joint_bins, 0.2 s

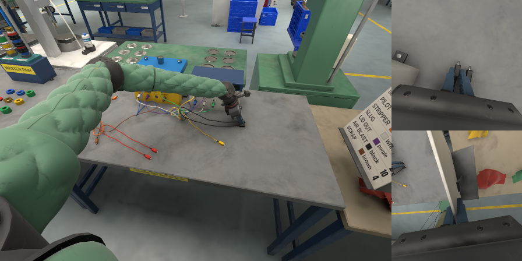R joints 107 66 -98 95 -72 92 22, 775 -478 379, -3 20 -98, 13 -97 -20, 4. L joints 82 31 -105 81 101 -42 -30, 907 43 16, 14 -47 -87, -96 -29 0, 13. Torso joints 770. Base. Head 19 45. Camera 144 23 671, 66 24 -71, 33 -94 -1

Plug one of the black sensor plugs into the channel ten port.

128 128 128 128 128 128 128 0 128 128 128 128 128 127 128 24 128 128 128 128 128 128
